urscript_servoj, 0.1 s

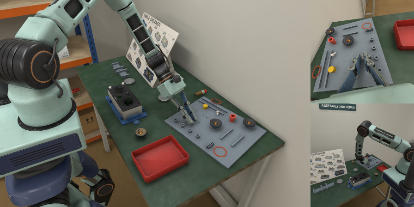R joints -45 64 -23 103 -46 34 144, 513 16 31, 25 -67 -70, -94 -35 0, 12. Torso joints 414. Base. Camera 119 -537 635, 31 72 -62, 91 -42 -3
servoj([-0.7785, 1.1188, -0.3941, 1.7977, -0.7950, 0.5991, 2.5216])
rq_move(232)
set_torso([0.414])
set_base([0.000, 0.000, 0.0000])

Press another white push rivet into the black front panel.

servoj([-0.7726, 1.1187, -0.3905, 1.7934, -0.7937, 0.5998, 2.5151])
rq_move(255)
